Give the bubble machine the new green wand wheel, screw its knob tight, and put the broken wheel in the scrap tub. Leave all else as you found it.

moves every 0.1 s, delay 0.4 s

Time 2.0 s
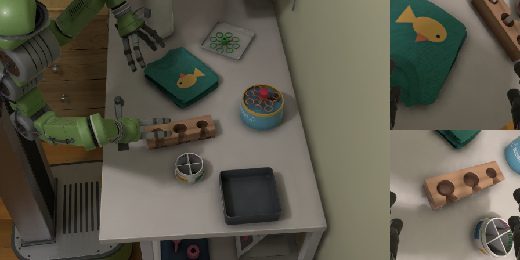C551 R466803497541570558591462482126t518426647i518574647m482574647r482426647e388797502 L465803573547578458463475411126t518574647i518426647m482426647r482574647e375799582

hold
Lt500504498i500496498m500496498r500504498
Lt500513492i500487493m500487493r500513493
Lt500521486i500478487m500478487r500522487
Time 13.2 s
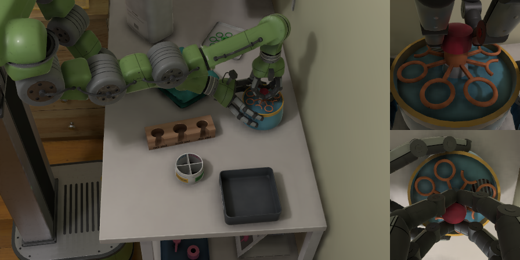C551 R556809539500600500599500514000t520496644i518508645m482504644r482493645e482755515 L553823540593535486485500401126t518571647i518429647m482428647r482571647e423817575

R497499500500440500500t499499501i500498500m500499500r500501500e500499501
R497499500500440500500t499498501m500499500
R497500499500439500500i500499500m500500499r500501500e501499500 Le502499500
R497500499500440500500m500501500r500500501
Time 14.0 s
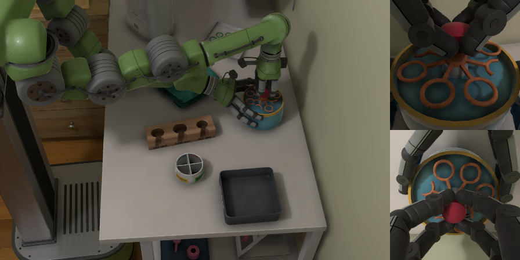C551 R556808540500600501483499599000t520493646i518509646m482508646r482492646e482750515 L553823540593535486485500401126t518571647i518429647m482429647r482571647e423817575

R498500499500441500500e502499500
R499500499500441500500e500501500 Li500520505m500522505r500480504
R499500499500440499500
R499500499500440499500e501501500 Le502500500
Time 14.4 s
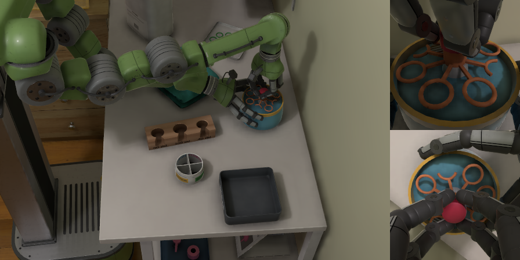C551 R555808540500600500410500543000t520493645i518509647m482508646r482492646e482750515 L552823540593535486485500401126t518571647i518429647m482428646r482571647e423817575

R499500499500440500500
R499500499500440500500e502501500 Le501498500
R499500500501441500500e500502500
R499500500501441500500e500502500
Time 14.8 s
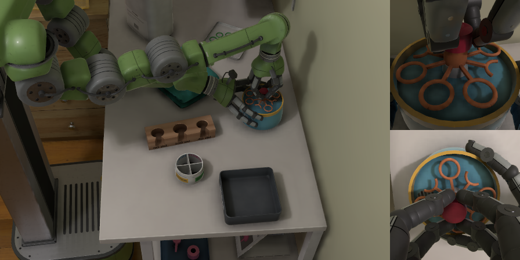C551 R555808540500600500408500460000t520493645i518509647m482508646r482492646e482750515 L552823540593535486485500401126t518571647i518429647m482428646r482571647e423817575

R499500500501441500500e500499500
R499500500500440499500e501500500
R499501500500440499500e502500500
R499501501500441500500e501499500
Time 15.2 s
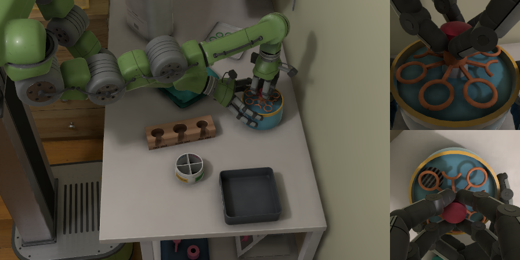C551 R555808539499600500469500405000t520493646i518509647m482508646r482492646e482750515 L552823540593535486485500401126t518571647i518429647m482428646r482571647e423817575

R499500501500457500500
R498500501500480500500
R498501501
hold
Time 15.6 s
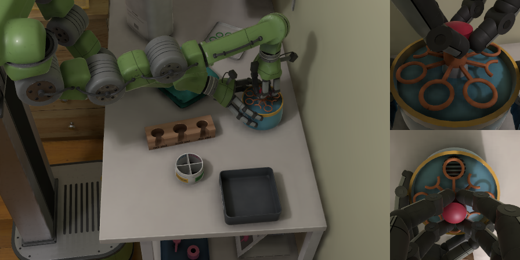C551 R555808539500600500542500409000t520493646i518509647m482508646r482492646e482751515 L552823540593535486485500401126t518571647i518429647m482428646r482571647e423817575

Ri500500499
R498501501500502500500t499496501i500501500m500502501r500498501
R498501501500504500500t499493501i500505500m500506501r500494501
R498500501500512500500t499489501i500509500m500510501r500490501
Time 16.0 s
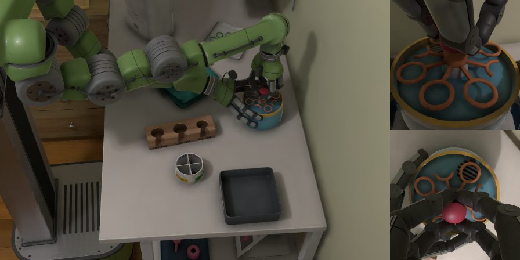C551 R555808539500600500574500432000t520493646i518509647m482508646r482491646e482750515 L552823540593535486485500401126t518571647i518429647m482428647r482571647e423817575

R498500501501522500500i500509500m500510500r500490501
R498499501500537500500t499494500i500507500r500492500
R498499500500550500500t500498500i500503500m500503500r500497500
R498499500500558500500
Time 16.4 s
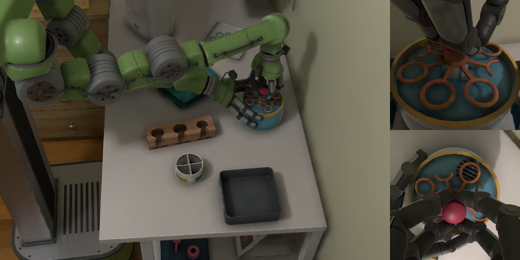C551 R555808539500600500568500427010t519486647i518513646m482513647r482488646e482751515 L552823540593535486485500401126t518571647i518429647m482428647r482571647e423817575

R498499499500560500500
R498499499500560500500
R498499500500560500500
R497499500500560500500
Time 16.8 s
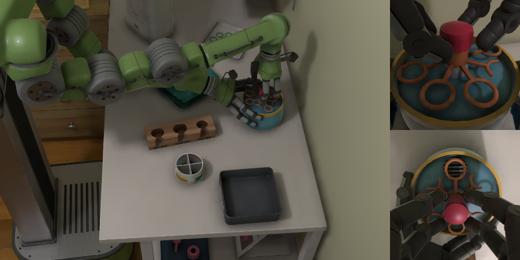C551 R555808540500600500521500402022t518481647i518519646m482519646r482481646e482753515 L552823540593535486485500401126t518571647i518429647m482429647r482571646e423817575

R498499500500560500500
R498500499500560500500
R498499499500560500500
R497499499500560500500
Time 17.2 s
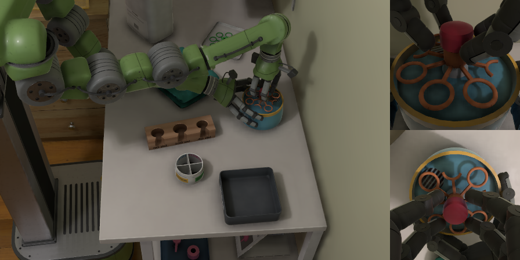C551 R555808540500600500439500421022t519481647i518519646m482519647r482481646e483756515 L552823540593535486485500401126t518571647i518429647m482429647r482571647e423817575

R498499500500560500500
R498499500500560501500
R498499500500560501500
R498499499500560500500
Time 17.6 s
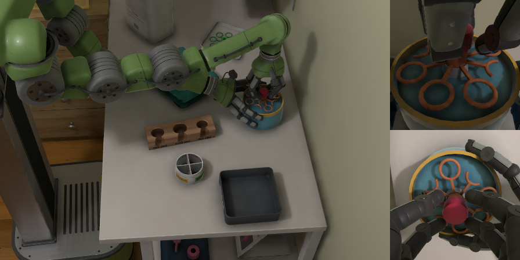C551 R555809540500600500400500495022t519481647i518519646m482519647r482481646e483758515 L552823540593535486485500401126t518571647i518429647m482429647r482571647e423817575

R497500499500560500500
R497499499500560500500
R498499499500560500500
R498499499500560500500
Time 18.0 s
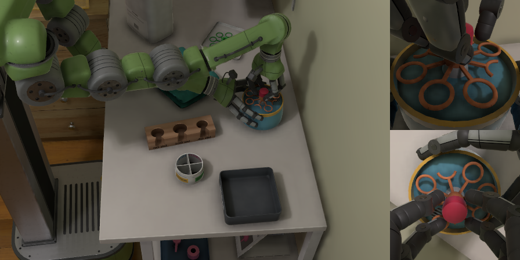C551 R555809540500600500439500579022t519481647i518519646m482519647r482481646e483758515 L552823540593535486485500401126t518571647i518429647m482429647r482571647e423817575

R498498500500560500500 Lt500488503m500523505r500481504
R498499500500560501500
R498499500500560500500
R498499499500560500500
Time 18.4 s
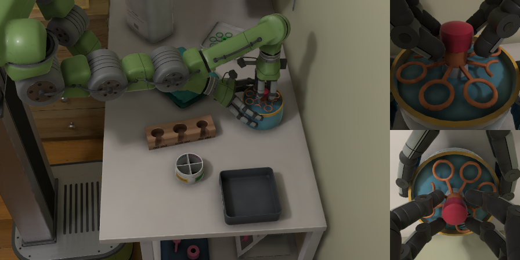C551 R555809540500600500510500600022t519481647i518519646m482519647r482481646e483759515 L552823540593535486485500401126t518571647i518429647m482429647r482571647e423817575

R497499499500560500500
R498499499500560500500
R498500499500559500500
R498499500500543500500
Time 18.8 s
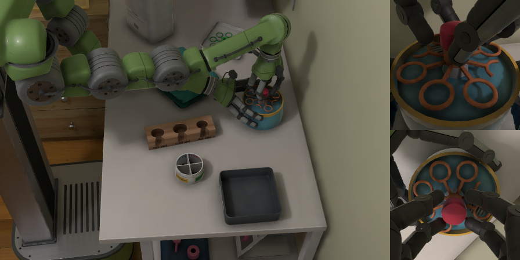C551 R555808540500600500582500557022t519481647i518519646m482519647r482481646e483759515 L552823540593535486485500401126t518571647i518429647m482429647r482571646e423817575

R498499500500520500500
hold
R497499499
hold
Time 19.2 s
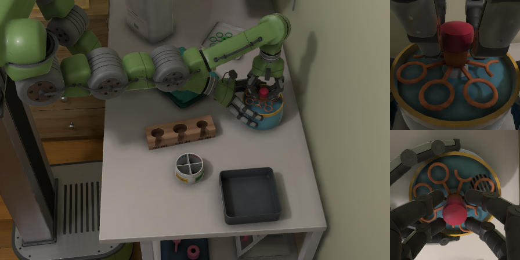C551 R555809540500600500596500473022t519481647i518519646m482519647r482481646e483759515 L552823540593535486485500401126t518571647i518429647m482429647r482571646e423817575

hold
Rt500501500m500499500r500501500
Rt500505500i500496500m500495500r500505500
hold
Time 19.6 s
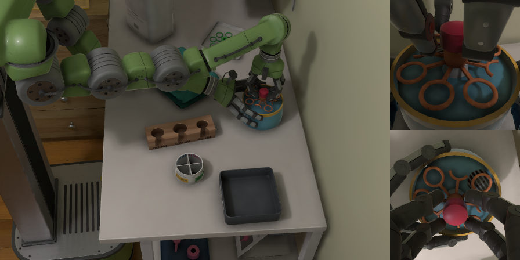C551 R555809540500600500595500469022t519481647i518519646m482519647r482481646e483759515 L552823540593535486485500401126t518571647i518429647m482429647r482571646e423817575

Rt500505500i500496500m500495500r500505500
Rt500505500i500496500m500495500r500505500
Ri500496500m500496500r500504500
Ri500496500
Rt500503498i500495498m500494497r500505498
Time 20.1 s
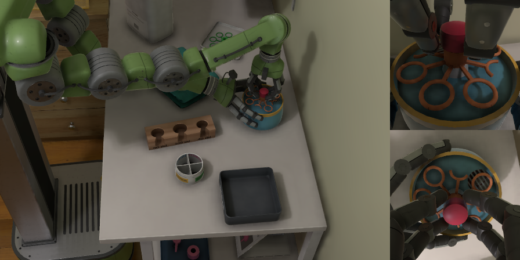C551 R555809540500600500595500469015t519485647i518516646m482515647r482485646e483759515 L552823540593535486485500401126t518571647i518429647m482429647r482571646e423817575

Rt500506497i500491496m500489495r500510495
R498499500500490500500t500504498i500495498m500493497r500507497
R498498500500475500500t500504498i500495498m500492497r500507497
R498498500500460500500t500507497i500491496m500488495r500511495
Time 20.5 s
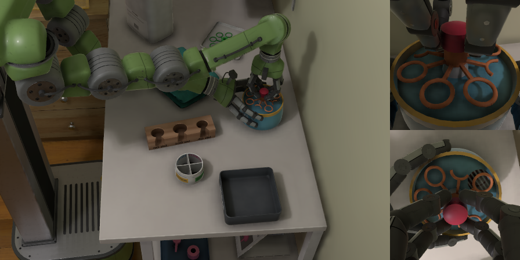C551 R555809540500600500595500469006t519490646i518512646m482512647r482488647e483759515 L552823540593535486485500401126t518571647i518429647m482429647r482571646e423817575

R498498500500448499500t500508496i500488494m500486493r500514493
R498498500500442499500t499509495i500486493m500484492r500516492
R498497500500440500500t499509495i500485492m500483491r500517491
R497497500500440500500t499510495i500484492m500482491r500519491
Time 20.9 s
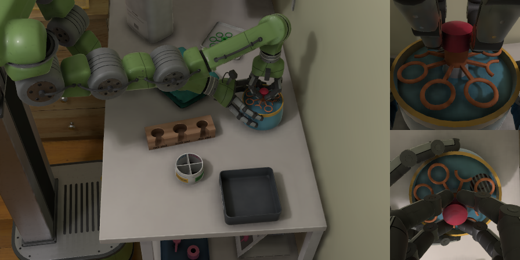C551 R555809539499600500600501501001t519492645i518509645m482509645r482490645e483759515 L552823540593535486485500401126t518571647i518429647m482429647r482571646e423817575

R497497500500440500500t499513494i500481490m500479489r500522489
R497497500500440500500
R497497500500440500500t499512494i500482491m500480490r500520490
R497497500501440500500t499510495i500484492m500483491r500518491e501499500 Le502498500
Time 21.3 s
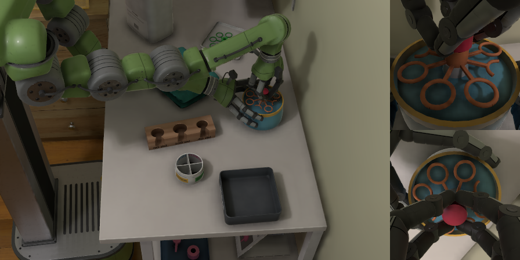C551 R555809539500600500566500575000t519494644i518507644m482508645r482492644e483759515 L553823540593535486485500401126t518571647i518429647m482429647r482571646e423817575

R497497500500440500500t499508496i500487494m500486493r500515493
R497497500500440500500t499506498i500490496m500489495r500512495
R497497500500440500500t499504498i500492497m500491496r500510496
R498498500500440500500t499503499i500493498m500492497r500508497
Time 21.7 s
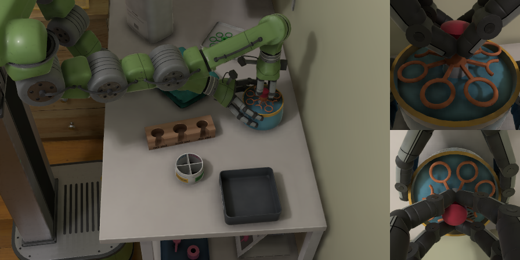C551 R556809540500600500497500600000t519495644i518507644m482506644r482493644e483758515 L553823540593535486485500401126t518571647i518429647m482429647r482571646e423817575

R498498500500440499500t499502499i500496498m500495498r500506498
R498498500501440499500t499501500i500498499m500497499r500503499
R498498500501441500500t499500500i500499499m500498499r500502499
R498499500500440500500t499499500i500499500m500499499r500501499e500496500
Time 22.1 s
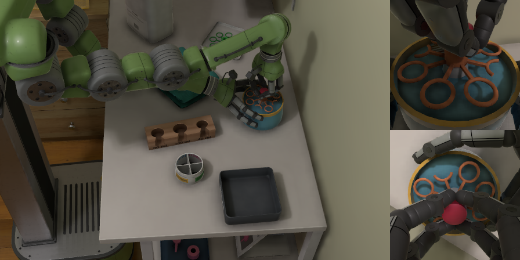C551 R555809540499600500416499554000t520494645i518508645m482507645r482492645e483757515 L552823540593535486485500401126t518571647i518429647m482429647r482571646e423817575

R498499500500440499500i500500501m500499500r500501500
R498498500500440499500r500501500
R498499500500440500500i500499500
R498499500500440500500t499499501
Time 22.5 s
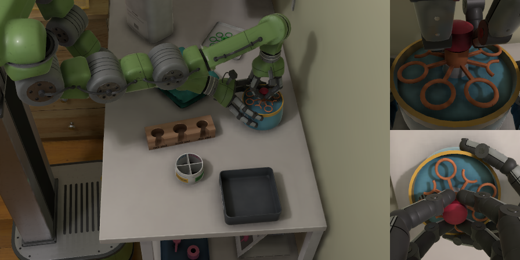C551 R555808539499600501402499483000t520493645i518510645m482509646r482491646e483757515 L552823540593535486485500401126t518571647i518429647m482429647r482571646e423817575

R498499500500440500500i500500499m500499500r500501500e500494500
R498499500500440500500m500499499r500499500
R498499500500440500500
R498499500500440500500t499499500
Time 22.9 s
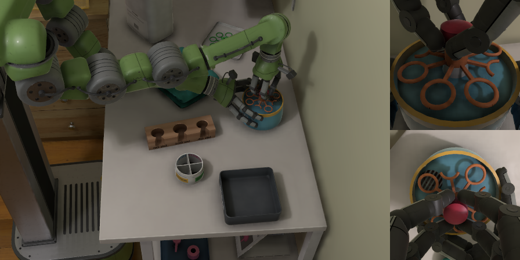C551 R555808540500600500459500409002t519493645i518511646m482510647r482491646e483755515 L552823540593535486485500401126t518571647i518429647m482429647r482571646e423817575

R498499500501441500500
R498499500501457500500
R498499500500480499500i500499500r500501499
Rt500502499i500496499m500495498r500504498
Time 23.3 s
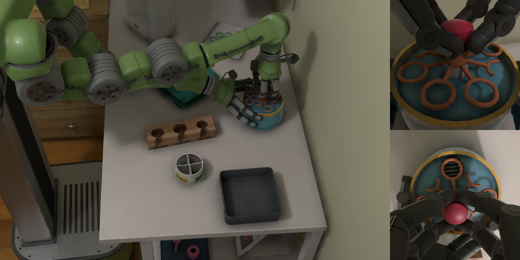C551 R555808540499600500542500409003t519492646i518511646m482510646r482490646e482752515 L552823540593535486485500401126t518571647i518429647m482429647r482571646e423817575

R498499500500500500500t500503499i500495499m500494498r500506498
Rt500504499i500494498m500493497r500506498
hold
Rt499502499i500496498m500495498r500505498 Lt500489503i500518505m500521505r500483504
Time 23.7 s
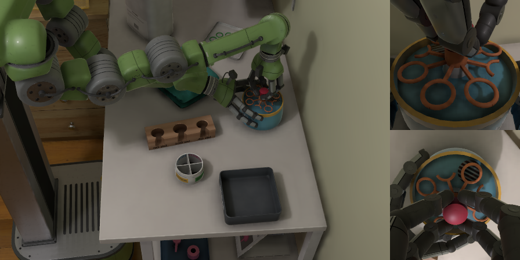C551 R555808539500600500574500432003t519492646i518511646m482510646r482491646e482750515 L552823540593535486485500401126t518571647i518429647m482429647r482571646e423817575

R498499501500502500500t499500500i500498499m500497499r500502499 Lt500495501i500508502m500509502r500493502
R498499501500505500500t499494500i500503500m500503500r500497500 Lt500501500i500499500m500499500r500501500
R498499500500512500500t499490501i500508501m500509501r500491501
R498499500500522500500t500489501i500509501m500509500r500490501 Lt500502500i500499500m500498500r500501500
R498499500500537500500t500492501i500509501m500509500r500490501 Lt500502500i500498500m500498500r500502500
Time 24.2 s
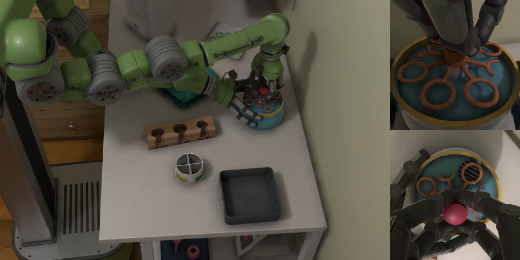C551 R555808539500600500574500432001t519493646i518510645m482509646r482491646e482750515 L552823540593535486485500401126t518571647i518429647m482429647r482571646e423817575

R498499500500550500500t500497500i500504500m500505500r500496500 Lt500503499i500497499m500497499r500504499
R498500500500558500500i500501500m500502500 Lt500509494i500491495m500492495r500509495
R498499499499560500500 Lt500511493i500489494m500490494r500510494
R498499499500560500500m500499500 L496498501t500508495
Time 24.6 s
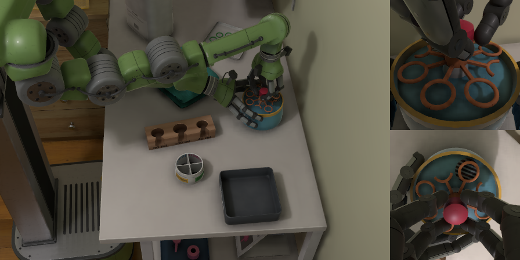C551 R555808540500600500556501417018t518482647i518517646m482517646r482483646e482752515 L552823540593535486485500401126t518574646i518427646m482426646r482574646e423817575

R498499500500560500500 L491496502500500502500i500495497
R497500500500560500500 L481492503501500504500
R497499500500560500500 L471487504501500507500i500499499
R497499499500560500500 L463483505502500511500
